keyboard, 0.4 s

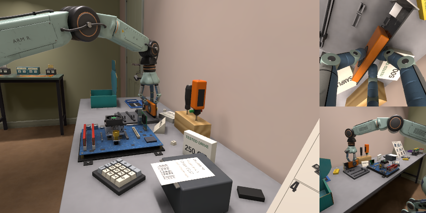R -35 218 934, 7 100 2, 92 -7 39, 22, tips 0 -21 146, 12 8 148, -18 11 146. Base. Camera 303, 1 25 97, 100 -4 0

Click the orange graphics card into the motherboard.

> x14 thumb 0 5 -2 index -6 -4 -4 middle 6 -4 -3
